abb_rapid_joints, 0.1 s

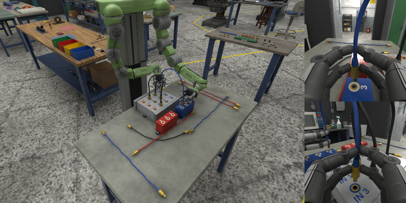R joints -76 -15 18 89 43 130 -49, 379 -11 148, 89 -46 -1, -46 -89 0, 0, tips 19 -2 142, 18 14 149, -18 13 145, -18 -12 145. L joints 6 12 30 39 120 -95 20, 620 8 148, 29 -96 0, -96 -29 0, 2, tips 18 8 146, 18 -10 146, -18 -13 145, -18 13 145. Torso joints 775. Base. Camera 1308 -677 852, -67 43 -60, 54 84 -1
T_ROB_R: MoveAbsJ [-76.1,-14.5,17.6,89.4,42.8,129.7,-49.1], vmax, fine, tool0;
T_ROB_R: g_MoveTo 0.0;
T_ROB_R: Set_thumb [18.7,-2.3,142.0];
T_ROB_R: Set_index [18.4,13.6,149.0];
T_ROB_R: Set_middle [-18.4,13.4,145.4];
T_ROB_R: Set_ring [-18.4,-12.3,145.4];
T_ROB_L: MoveAbsJ [6.2,12.0,29.5,39.4,120.2,-95.3,19.6], vmax, fine, tool0;
T_ROB_L: g_MoveTo 2.4;
T_ROB_L: Set_thumb [18.5,8.5,145.8];
T_ROB_L: Set_index [18.4,-10.0,146.5];
T_ROB_L: Set_middle [-18.4,-13.1,145.3];
T_ROB_L: Set_ring [-18.4,12.9,145.3];
Set_torso [775.1];
Set_base [0.0,0.0,0.0];

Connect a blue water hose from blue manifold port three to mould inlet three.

T_ROB_R: MoveAbsJ [-76.2,-13.3,16.8,87.0,42.9,129.8,-50.3], vmax, fine, tool0;
T_ROB_R: Set_thumb [17.9,35.6,110.9];
T_ROB_R: Set_index [18.4,-46.9,83.7];
T_ROB_R: Set_middle [-18.4,-41.1,91.7];
T_ROB_R: Set_ring [-18.4,41.4,92.7];
T_ROB_L: MoveAbsJ [6.5,13.3,27.8,38.2,121.1,-95.9,17.2], vmax, fine, tool0;
T_ROB_L: g_MoveTo 0.0;
T_ROB_L: Set_thumb [18.5,-35.5,108.9];
T_ROB_L: Set_index [18.4,45.9,87.6];
T_ROB_L: Set_middle [-18.4,40.9,93.3];
T_ROB_L: Set_ring [-18.4,-41.0,93.4];
Set_base [0.0,-0.1,0.0];
